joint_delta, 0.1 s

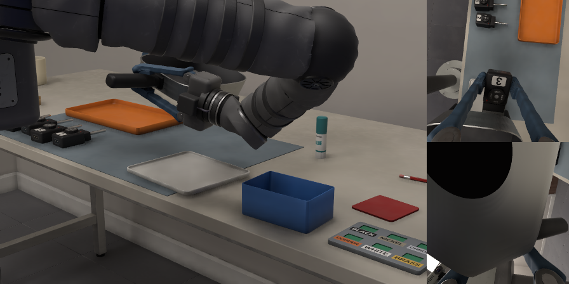R joints 78 35 -114 96 -136 -67 -30, 411 58 223, -31 93 22, -5 22 -98, 17. L joints 100 28 -99 89 -138 133 102, 555 200 214, -5 36 -93, 100 4 -4, 49. Camera -271 -943 449, 63 73 -28, 76 -65 -1

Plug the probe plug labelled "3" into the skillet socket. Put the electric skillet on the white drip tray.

R510502490506490518500483 L493506506503500493503490
